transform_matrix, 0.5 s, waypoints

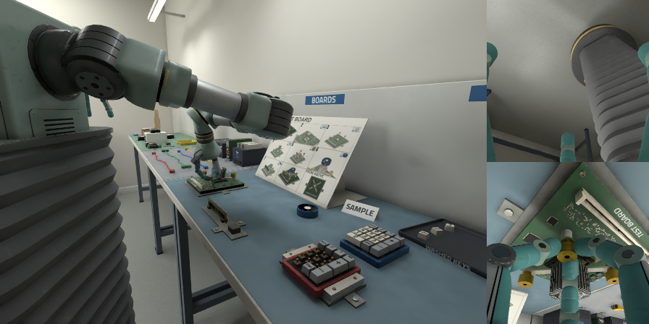R 441 -345 49, 28 -7 -96, 72 67 16, 15, tips 0 -16 144, 13 8 144, -11 10 146. L 444 90 283, 0 0 -100, 0 -100 0, 142, tips 0 82 147, 71 -41 147, -71 -41 147. Base. Camera -410 -475 300, 97 2 -22, 1 -100 -1
right matrix: -0.632 0.722 0.280 0.441 0.736 0.673 -0.071 -0.345 -0.240 0.161 -0.957 0.049; gripper: 0.015; thumb: 0.000 -0.016 0.144; index: 0.013 0.008 0.144; middle: -0.011 0.010 0.146
left matrix: 1.000 0.001 -0.002 0.444 0.001 -1.000 0.002 0.090 -0.002 -0.002 -1.000 0.283; gripper: 0.142; thumb: 0.000 0.082 0.147; index: 0.071 -0.041 0.147; middle: -0.071 -0.041 0.147
base: 0.000 0.000 0.000

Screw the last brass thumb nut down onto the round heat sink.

right matrix: -0.528 0.801 0.281 0.440 0.820 0.568 -0.078 -0.345 -0.222 0.189 -0.957 0.051; gripper: 0.000; thumb: 0.000 -0.012 0.142; index: 0.005 0.005 0.140; middle: -0.001 0.000 0.140
left matrix: 1.000 0.001 -0.002 0.444 0.001 -1.000 0.001 0.090 -0.002 -0.001 -1.000 0.283
